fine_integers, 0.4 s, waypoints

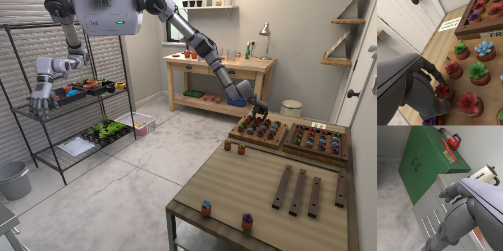R 259 -290 214, 0 0 -100, 100 0 0, 96, tips 15 -12 123, 26 105 124, 5 106 125, -16 106 122, -40 102 103. L 111 776 54, 0 0 -100, 26 -97 0, 20, tips 14 -22 124, 22 -69 125, 5 -45 62, -12 -43 56, -28 -40 50. Base. Camera 1235 317 622, -88 4 -46, 5 100 -2
25926,-29019,21427,22198,22202,-77,9600,1501,-1205,12306,2592,10543,12444,500,10634,12532,-1610,10619,12174,-3973,10203,10318,11081,77567,5380,31139,4126,6,2028,1403,-2208,12392,2248,-6938,12535,500,-4534,6247,-1176,-4264,5559,-2779,-4032,5042,0,0,0

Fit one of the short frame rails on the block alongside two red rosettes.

25926,-29019,21436,22198,22202,-76,9600,1499,-1201,12307,2591,10539,12445,500,10631,12533,-1610,10615,12175,-3972,10200,10320,11095,77583,10351,31142,4127,5,2565,1499,-1820,12391,2272,-7446,12534,500,-4315,7069,-1168,-3959,6271,-2713,-3767,5705,-1,-2,0
